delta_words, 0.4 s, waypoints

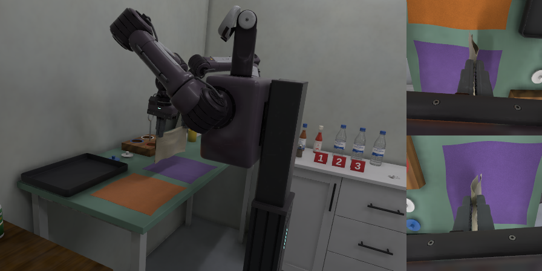R -58 304 1347, -8 100 3, 90 8 -43, 7. L -148 304 1156, -8 100 3, -90 -8 43, 2. Base. Camera 489, 2 25 97, 100 -8 0

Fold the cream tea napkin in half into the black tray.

R left 45 near 40 tipaway 1 tipleft 2 close 1 L left 45 down 1 near 40 tipaway 1 tipleft 2 close 2 B500500500
